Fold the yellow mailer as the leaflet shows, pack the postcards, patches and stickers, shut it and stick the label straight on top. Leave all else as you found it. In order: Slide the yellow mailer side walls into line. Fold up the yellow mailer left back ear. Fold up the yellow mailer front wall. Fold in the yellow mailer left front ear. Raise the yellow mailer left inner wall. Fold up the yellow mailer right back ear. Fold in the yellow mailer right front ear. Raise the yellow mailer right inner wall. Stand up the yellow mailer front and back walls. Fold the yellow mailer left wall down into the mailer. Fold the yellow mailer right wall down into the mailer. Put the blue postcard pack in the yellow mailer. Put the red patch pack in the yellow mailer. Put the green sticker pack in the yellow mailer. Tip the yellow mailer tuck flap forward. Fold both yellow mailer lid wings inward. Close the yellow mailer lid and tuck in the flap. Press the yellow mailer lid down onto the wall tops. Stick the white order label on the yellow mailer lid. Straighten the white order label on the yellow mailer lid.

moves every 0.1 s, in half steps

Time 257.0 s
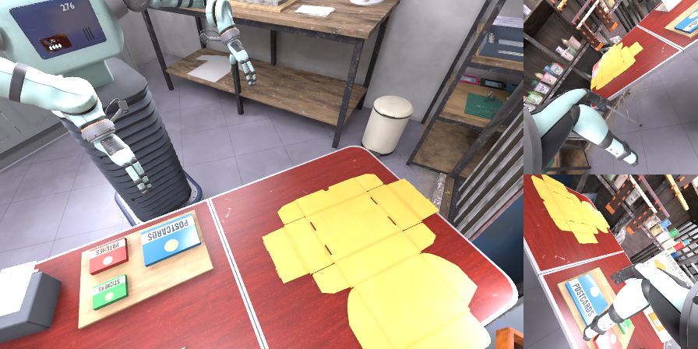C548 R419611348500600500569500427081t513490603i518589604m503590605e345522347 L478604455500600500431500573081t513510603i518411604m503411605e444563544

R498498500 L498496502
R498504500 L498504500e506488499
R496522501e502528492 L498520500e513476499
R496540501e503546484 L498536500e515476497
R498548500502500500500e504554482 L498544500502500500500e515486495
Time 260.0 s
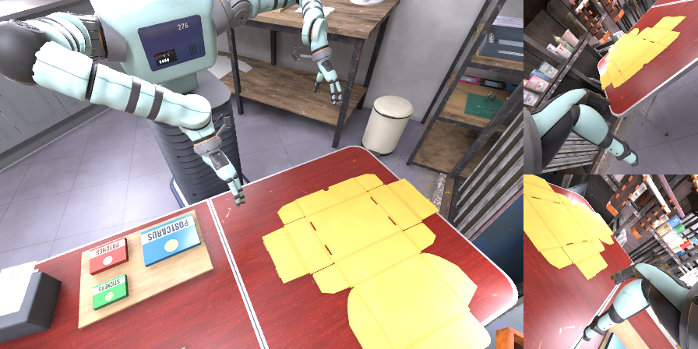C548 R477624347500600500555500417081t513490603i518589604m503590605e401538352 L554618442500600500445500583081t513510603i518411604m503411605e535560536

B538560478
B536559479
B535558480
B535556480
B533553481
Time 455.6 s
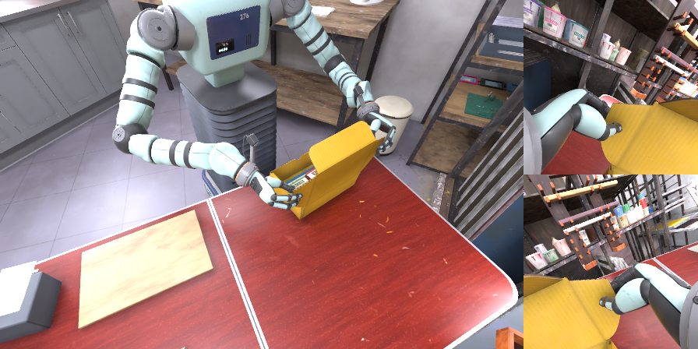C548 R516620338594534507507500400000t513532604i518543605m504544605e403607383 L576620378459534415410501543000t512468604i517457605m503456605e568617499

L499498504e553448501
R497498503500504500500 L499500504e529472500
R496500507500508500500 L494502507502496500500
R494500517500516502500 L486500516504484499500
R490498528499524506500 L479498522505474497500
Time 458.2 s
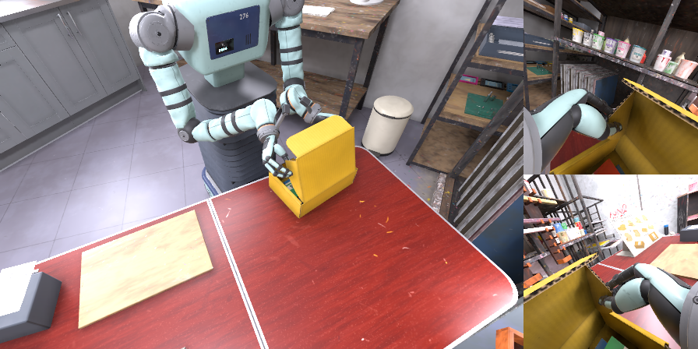C548 R513625362570546446439499421000t515533604i521545606m504543605e431634422 L555625389524546415404501473000t514467604i517455605m503457605e527634489

R496528518502498500500e482504506 L485530513
R497526516 L487528512
R500516508 L492518507t497485494
hold
Rt498516494i496484493m500498499
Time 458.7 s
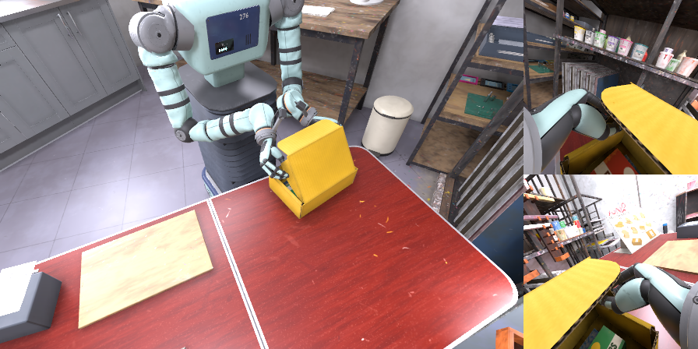C548 R511630365570546446439500421000t515533604i521546606m504543605e427634424 L553630393524546414404501473000t513467604i517455605m502457605e526635493

hold
hold
Ri503487495 L497502497
R502500502
Rt499512496i502489496 Lt498486494i499510496
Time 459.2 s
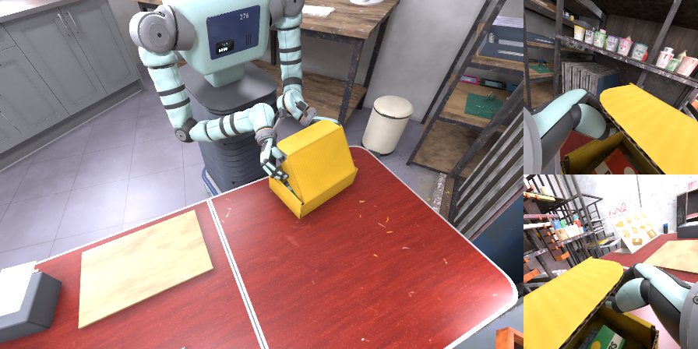C548 R511631365570547446439500421000t514534604i517546606m504544605e427634424 L553631393524546415404501473000t512467604i517455605m502457605e526635493

Rt499504498i498495498m500499499 Lt497489495i500509497m501505497
Rt499499500i496499499m500501500 Lt497490496i500508497
Rt499498500i497500499m500501500 Lt497491497i500507498m501504498
R502500502t499498500i499501499m500502500 Lt497492497
Rt499497500i499502500m500503500 Li499506498m501503498
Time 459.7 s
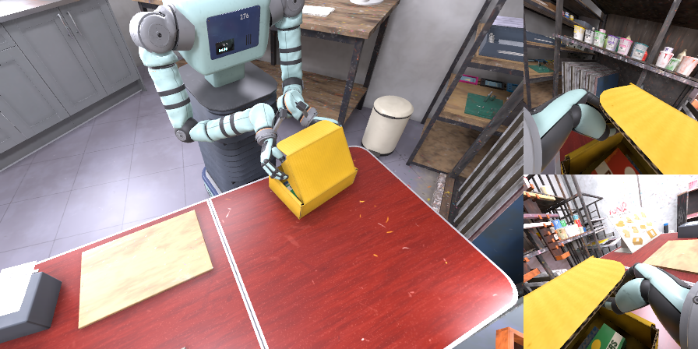C548 R512631365570547446439500421002t514532604i514548606m504545605e427634424 L553631392524546415404501473000t512468604i518455606m503457605e526635493

R500498502t499494500i499506500m500507500 Lt497492497
Rt499489500i500512499m500512500 Lt497493497
Rt499484500i503518498m500511500
Ri504518497m500513500
Ri502510499m500510500
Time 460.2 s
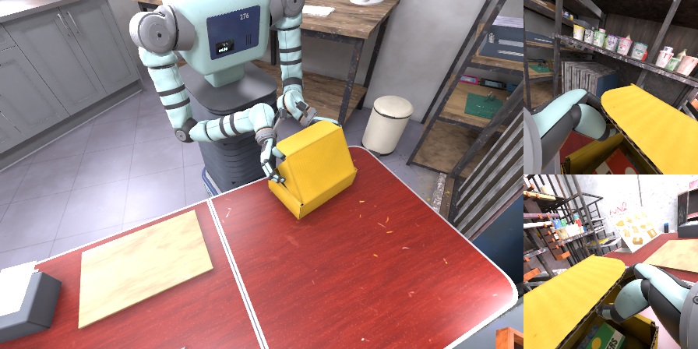C548 R512631365570547447439500420029t513519604i515562604m503558605e427634424 L553631392524546415404501474000t512468604i518455606m504457605e526635493

Ri502501501
Ri501496502m500502500 Lt498493498m500503499
hold
hold
hold
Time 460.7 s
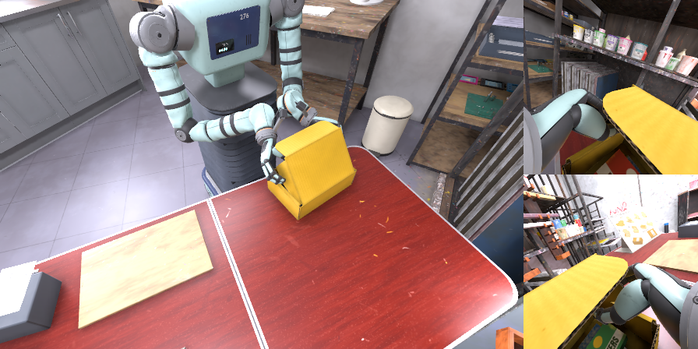C548 R512631365570547447440500420039t512513604i517565605m503565605e427634424 L553631392523546415403501474000t512468604i518455605m503457605e526635493

R498498502
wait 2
R498498502
R495496505
R482492519
R467488532
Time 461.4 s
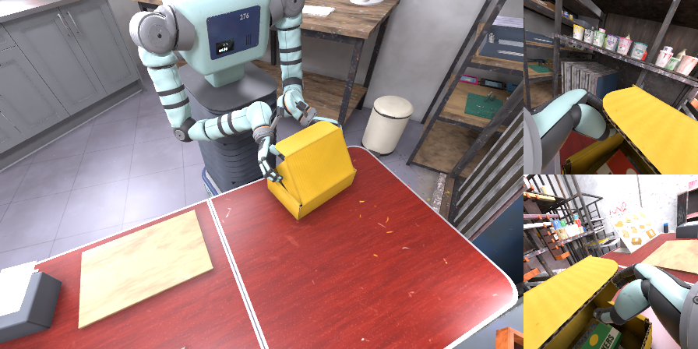C548 R509630368570547447440500420039t512513604i517565605m503565605e426635426 L553631392523546414403501474000t512468604i518455605m503457605e526635493

R449480538501494504500e453504521
R439468536504486511500e443502510
R450466516506480518500e455498492
R468466495508476522500e475494474
R479466485507474524500
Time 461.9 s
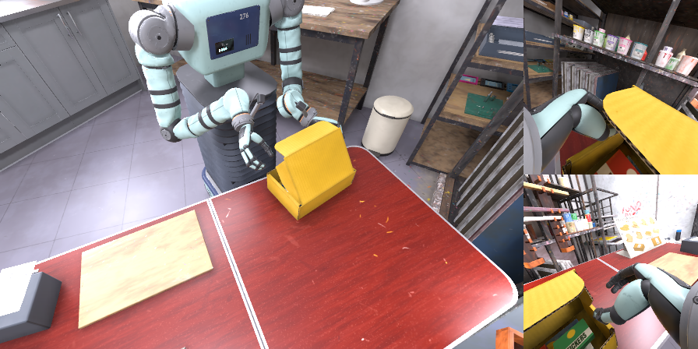C548 R497623372570560461454496411039t512513604i517565605m503565605e414635426 L552631392523546415403501474000t512468604i518456605m503457605e526635493

R481466484507474524500 Lt499493497
R481466484507474524500
R483466484507472524500
R487466485507472524500e515488458
R491466486507474524500e527488459
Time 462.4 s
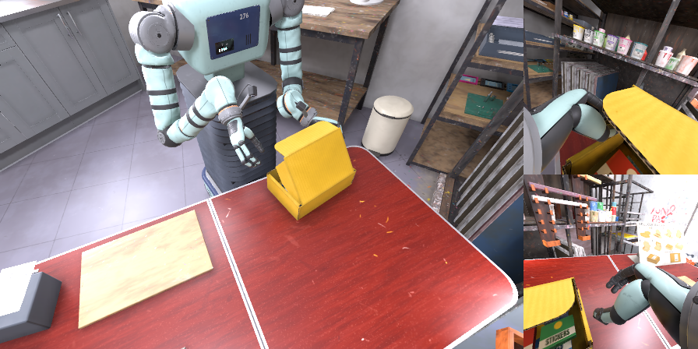C548 R493616368563575481477494403039t512513604i517565605m503565605e415632416 L553631392523546415403501474000t512469604i517456605m503457605e526635493

R500468490507474524500e542488464
R509470494507474524500e556488467
R517470496509474524500e561482464
R525470499509474524500e555472453
R530470502508474522500e549464445
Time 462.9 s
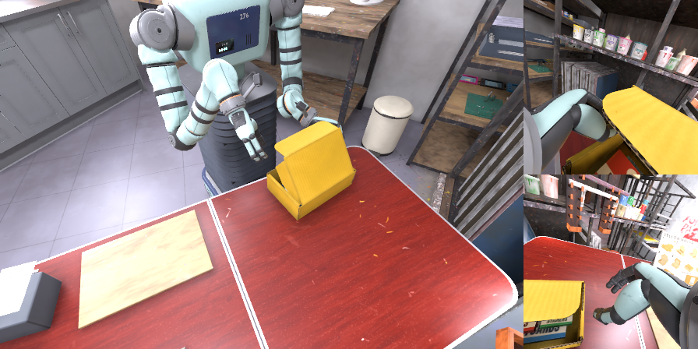C548 R496608367544590502506500400039t513513604i517565605m503565605e430627406 L553631392523546415403501474000t512469604i517456605m503457605e526635493

R532470503508474522500e547462445
R534472503509474524500e546456446
R538472504507472524500e532444435
R538470504507472524500e503422409 Lt500493498
R536472504507472524500e490406402
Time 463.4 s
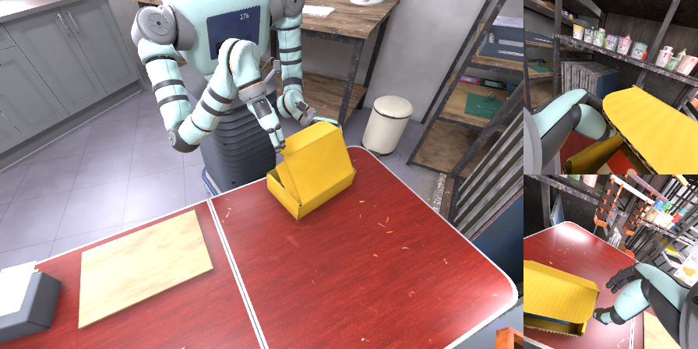C548 R505602368522596515528509404039t513513604i517565605m503565605e439613388 L553631392523546415403501474000t512469604i517456605m503457605e526635493

R536476506509474522500e500406422
R543484511509474522500e519420449
R555502518509472522500e542442476
R566520524509474522500e556462496
R573534530508474520500e564470508
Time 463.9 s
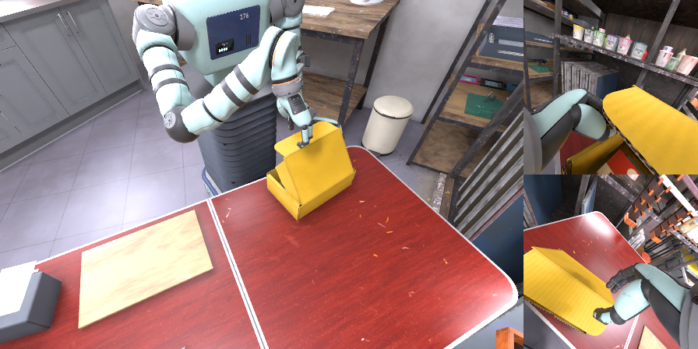C548 R520602373491596525548526416039t513513604i517565605m503565605e446592375 L552631392523547415403501474000t512469604i517456605m503457605e526635493

R571544532506476518500e559476513
R546548524504484511500e534494511
R517548514
R503532507
R499508504500500498500
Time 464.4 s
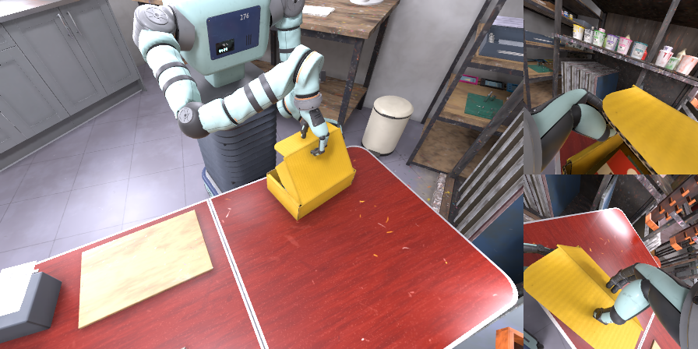C548 R528613377482595526554532422039t512513604i517565605m503565605e454591378 L552631392523547415403500474000t512469604i517456605m503457605e526635493

R497498503
hold
Lt500494498i500503499m500502499
R497500503498500498500 Lt500498500i500501500m500501500
R497500503497500497500 L498498502t500501500i500499500m500499500
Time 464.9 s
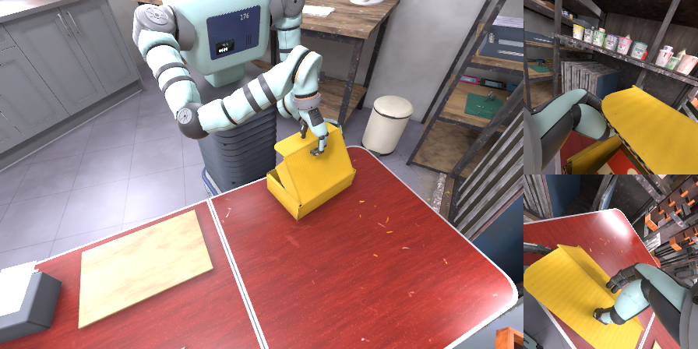C548 R528613377483595525554531422039t513513604i517565605m503565605e453592378 L552631392523547415403500474001t512470604i518456605m503457606e526635493

R495500503495500497500m500500501 Lt500501500i500499500m500498500
R495500505495500497500 L498498502t500502500i500498500m500498500
R495500505495500497500 Lt500503500i500497500m500497500
R495500505495500497500 Lt500506500i500492500m500493500
R495500505495500497500 L499496504t500511500i500487500m500487500
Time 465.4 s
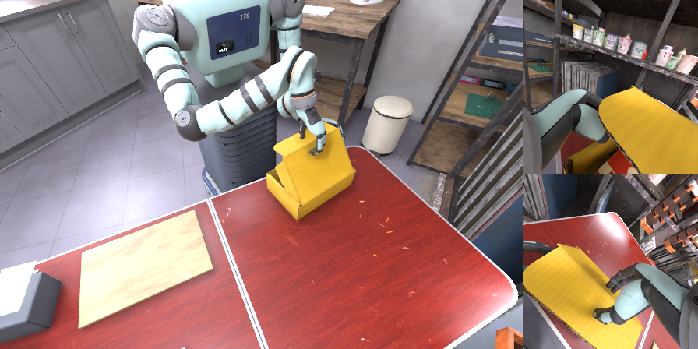C548 R527614378486597520555525420039t513514604i517565605m503566606e452594378 L552631392523547415403500474011t512474604i518450605m503451605e526635493

R495500503495500497500m500499499 L496496507t500513500i500485500m500487500
R495500505493500496500 L491494525t500509500m500488500
R495500505493500496500m501498499 L484490544t500504500e496504536
R495500505495500495500t500500501 L485484562506508499500e505504552
R495500505495500495500 L488482567513516497500e514504558
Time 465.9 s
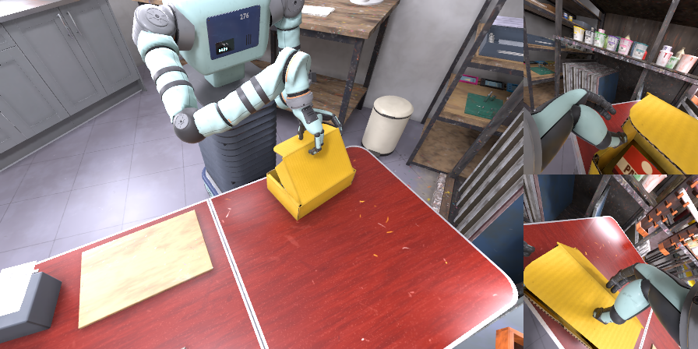C548 R526615378490598515556518419039t513514605i517565605m504565605e450596379 L549629403520550415402502478035t512484604i518437605m503437605e525636502

R495500505495500497500m500499500 L499488543518522494500e530500541
R495500503495500497500t499500500 L509492514520526494500e545494518
R495502503495500497500 L514494503522528494500
R495502503495500497500 L516496501524530493500
R495500505495500497500m499500501 L514496501524530493500
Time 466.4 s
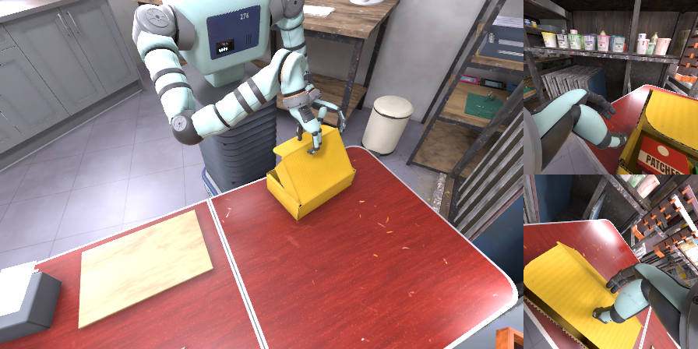C548 R525615379493599510556512418039t513514605i517565605m504565605e448598379 L551629407502566425401509505035t512484604i518437605m503437605e536634508

R495500505495500497500t499499500 L515494499522528494500
R493502505495500497500 L515494499522528494500e557482494
R493502503495500497500 L513496499522530492500
R495500503495500497500t499499499 L513498497524530493500
R495500505495500497500 L510500492524528495500
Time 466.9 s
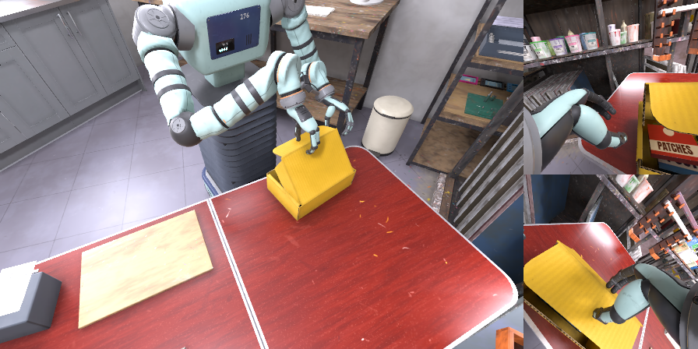C548 R525616379497600505556506418039t513513604i517565605m503566606e446599379 L555629407488581442407510534035t512484604i518437605m503437605e550630507

R493500505495500495500t498500499m500499499 L505502485524528495500
R493500503493500494500 L502504480522530494500
R495500503493500496500t499500500 L497506475522530494500
R495500505495500497500 L494510470522530494500e538472455
R493502505495500497500 L495512466524530493500e535470450
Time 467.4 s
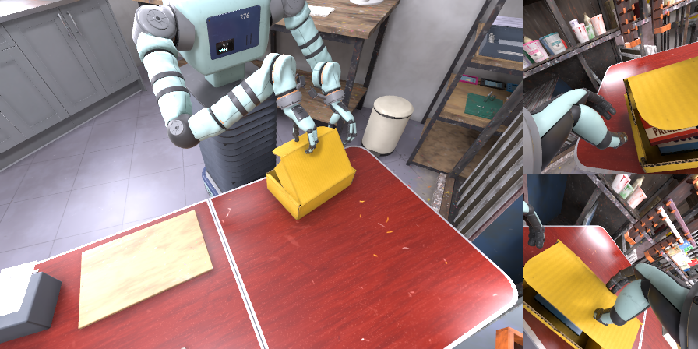C548 R524616380501600499557499418040t512513604i517565605m503565605e444601380 L555633400479592466420504560035t512484604i518437605m503437605e560623498

R493502503495500497500 L495512466524528493500e525472448
R495500503495500497500t500501501 L493514468522528494500e521472451
R495500505495500497500 L492518472519526496500
R495500505495500495500 L496524483511516496500
R495500503495500495500 L497526493
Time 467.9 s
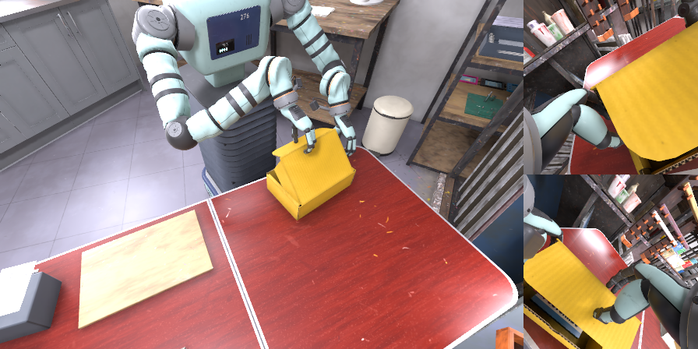C548 R523617380505600494556493418039t513514605i517565605m503565605e442603380 L554639394478597486434496575035t512484604i518437605m503437605e565618487

R495498503m501499500 L498516502500500500500
L497512503502500500500
Lt500501500
Rm500499500
R500500500496500499500
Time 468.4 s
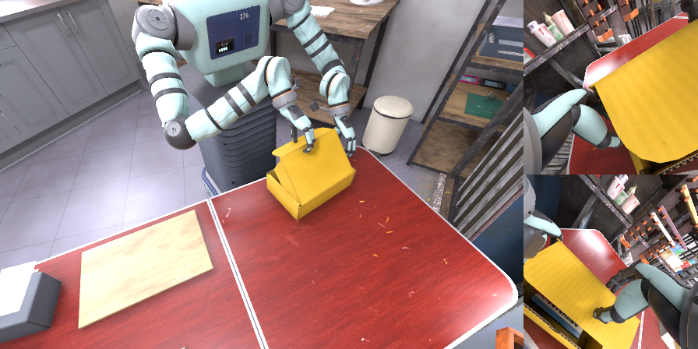C548 R523617380505600493556491418039t513514605i517566605m504565605e441603380 L554639394478597485435497576034t513484604i518437605m503437605e565618488

R497504505486500491500
R492510510475500484500
R489512512469500481500t500500499 Lt500501501
R491512512468500479500
R494514511468500479500t500499499
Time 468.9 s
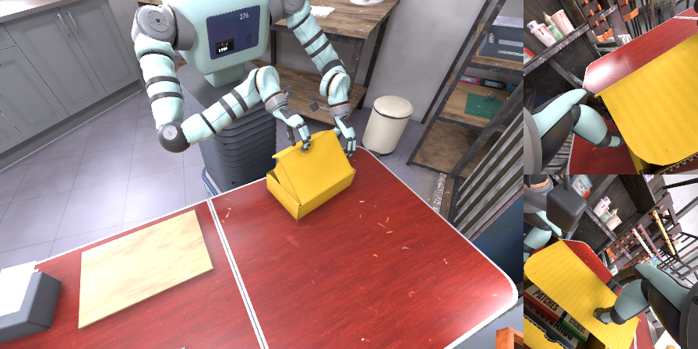C548 R521620382521593469552463423038t513514604i517565605m504565605e436606381 L554639394478597486435496576034t513484605i518437605m503437605e565618488

R494518509468498479500t500499500m499499500 Lt500502500i499500501
R494520509468498479500e480500498
R494522507470500479500e486502499
R500528502473500482500e491506502 Li499499501
R503536497479500485500m501500500e495506503
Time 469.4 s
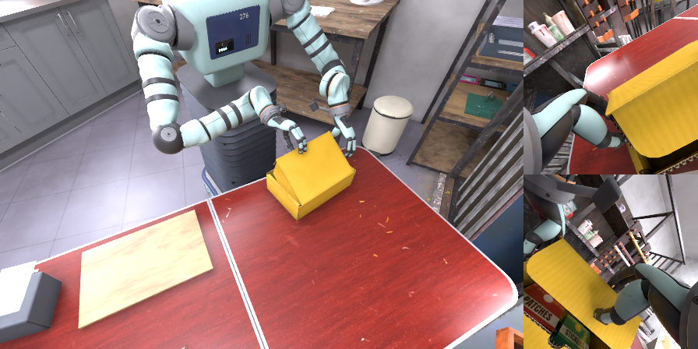C548 R521626383537576446543435438039t512513604i517565605m503564605e431608381 L554639394479597485435497576035t513485605i518437606m503437605e565618488

R504538493493500494500e500502502
R504538493507500506500m500501500
R503530495519500514500 L498512502t500499500
R500518498525500516500t500500501
R500508498518500510500 Li500498500
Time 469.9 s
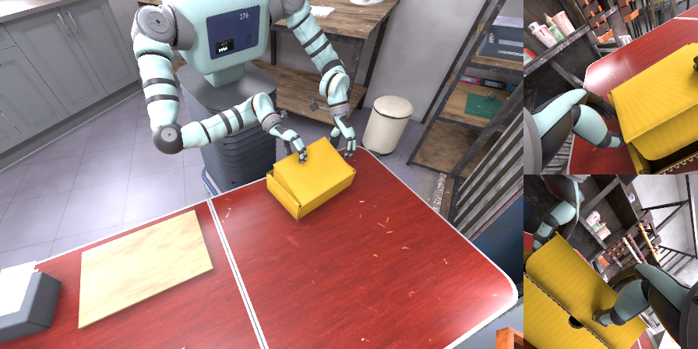C548 R521633383531583454547444432043t512510604i517566605m503566605e431609382 L554639394479597485435497576035t513485605i518437606m503437605e565618488

hold
Rt501509499i500497500m500498500
R500500498t501511499i500496500
R500502500502500500500t501508499i500497500
R494508511503500503500t500501500i500499500m500499500e498500502
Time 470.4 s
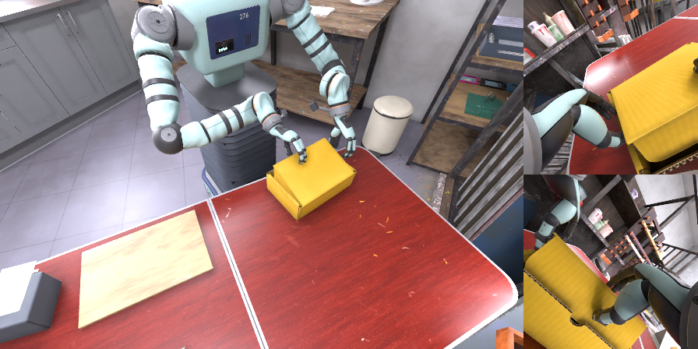C548 R521634383530585457548447430042t513511605i518566605m503567605e431609382 L554639394478597485435497576035t513485604i518437605m503437605e565618488

R488514520505500503500t500497500i500501500m500500499e495508505
R488524518m500499500e494512509
R491532512t500498501i500499500e494512509
R494542507t500495501e496508507
R498544502t500489502 L500506502502502500500
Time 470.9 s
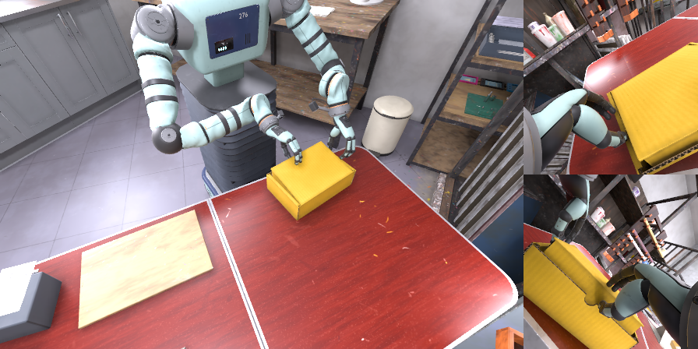C548 R518639387529586458548449429026t513530601i518568606m503569606e429611384 L554639394479597485435497576035t513484604i518435605m503437605e565618488

R497512495t500479503i500497500m500496499 L507480504502508498500t499501500
R494476491498500502500t500470504m500496499 L516454510503516497500
R476462478493500496500t498466503e475482482 L517452514503524495500t500501500i500502500
R455464470488500491500t497471499m500500501e454470474 L517468518502530492500
R446466466484500488500t499498500i500503500m500503501e444466474 L514478519500534492500
